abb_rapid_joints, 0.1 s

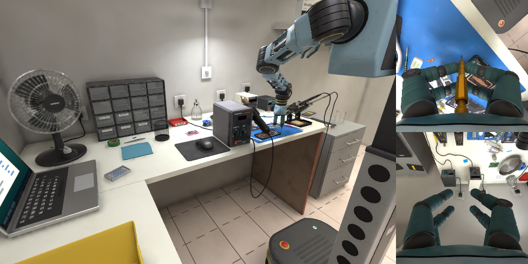R joints 53 52 -33 132 56 -106 -36, 475 -218 1172, 57 0 -82, 0 100 0, 30, tips 18 -23 131, 19 23 131, -19 23 131, -19 -23 131. L joints 67 -3 -114 61 -101 60 -157, 429 -43 783, 0 0 -100, -67 74 0, 4, tips 19 10 109, 19 -11 109, -19 -6 107, -19 6 107. Torso joints 788. Base. Camera -335 847 1214, 83 -41 -39, -45 -89 -2
T_ROB_R: MoveAbsJ [52.8,52.1,-32.9,132.0,56.4,-106.2,-36.0], vmax, fine, tool0;
T_ROB_R: g_MoveTo 29.8;
T_ROB_R: Set_thumb [18.2,-23.2,131.0];
T_ROB_R: Set_index [18.6,22.8,130.9];
T_ROB_R: Set_middle [-18.6,23.0,131.3];
T_ROB_R: Set_ring [-18.6,-23.0,131.1];
T_ROB_L: MoveAbsJ [67.4,-2.9,-113.9,60.5,-100.6,59.8,-156.8], vmax, fine, tool0;
T_ROB_L: g_MoveTo 4.4;
T_ROB_L: Set_thumb [18.5,9.7,108.5];
T_ROB_L: Set_index [18.6,-10.9,108.6];
T_ROB_L: Set_middle [-18.6,-6.0,107.5];
T_ROB_L: Set_ring [-18.6,5.6,107.5];
Set_torso [787.9];
Set_base [0.0,0.0,0.0];

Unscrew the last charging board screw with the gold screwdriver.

T_ROB_R: g_MoveTo 29.9;
T_ROB_R: Set_index [18.6,22.9,130.8];
T_ROB_R: Set_middle [-18.6,23.9,131.3];
T_ROB_R: Set_ring [-18.6,-23.5,131.2];
T_ROB_L: MoveAbsJ [69.4,-0.6,-113.8,65.4,-100.9,60.7,-154.7], vmax, fine, tool0;
T_ROB_L: g_MoveTo 0.0;
T_ROB_L: Set_thumb [18.5,5.7,106.5];
T_ROB_L: Set_index [18.6,-3.9,104.6];
T_ROB_L: Set_middle [-18.6,-1.9,104.5];
T_ROB_L: Set_ring [-18.6,1.6,104.5];
Set_base [-0.1,0.0,0.0];
